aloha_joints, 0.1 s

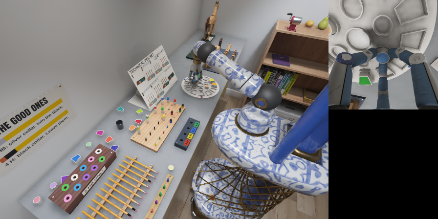R joints 15 74 -55 70 61 65 -68, 492 -388 38, 0 1 -100, 100 -9 0, 22, tips 0 -20 146, 16 9 146, -16 9 146. Torso joints 580. Base. Camera 178 704 822, 33 -63 -70, -88 -47 2
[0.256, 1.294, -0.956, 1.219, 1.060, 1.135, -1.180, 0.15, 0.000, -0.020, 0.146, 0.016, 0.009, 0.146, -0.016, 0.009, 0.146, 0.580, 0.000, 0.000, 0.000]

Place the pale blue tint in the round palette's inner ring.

[0.258, 1.300, -0.950, 1.218, 1.063, 1.126, -1.182, 0.05, 0.000, -0.015, 0.144, 0.009, 0.004, 0.143, -0.009, 0.004, 0.143, 0.580, 0.000, 0.000, 0.000]
